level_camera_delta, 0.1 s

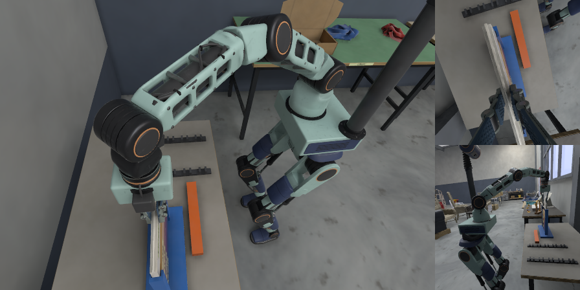R -101 523 234, 0 100 3, 99 0 14, 13. Base. Camera 838, 6 76 65, 100 -7 0

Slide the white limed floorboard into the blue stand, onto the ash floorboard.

R500511501498500500487 B500500500
